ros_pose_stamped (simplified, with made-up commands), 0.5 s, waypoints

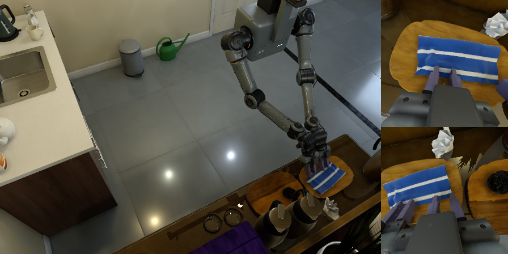R 729 -104 920, 55 2 -84, 4 -100 0, 28. L 728 23 877, 62 5 -78, 9 -100 0, 28. Base. Camera 1019 -1033 2276, -52 29 -81, 46 89 2
right_pose: {position: {x: 0.7285, y: -0.1036, z: 0.9202}, orientation: {x: -0.958, y: -0.019, z: -0.285, w: 0.007}}
right_gripper: {position: 0.0278}
left_pose: {position: {x: 0.7280, y: 0.0225, z: 0.8769}, orientation: {x: -0.944, y: -0.044, z: -0.328, w: 0.013}}
left_gripper: {position: 0.0280}
base: {forward: 0.0000, left: 0.0000, turn_left: 0.000}

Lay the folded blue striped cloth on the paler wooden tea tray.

right_pose: {position: {x: 0.7279, y: -0.1034, z: 0.9192}, orientation: {x: -0.958, y: -0.019, z: -0.285, w: 0.007}}
left_pose: {position: {x: 0.7270, y: 0.0163, z: 0.8729}, orientation: {x: -0.946, y: -0.043, z: -0.321, w: 0.015}}
left_gripper: {position: 0.0180}
base: {forward: -0.0001, left: 0.0000, turn_left: 0.000}
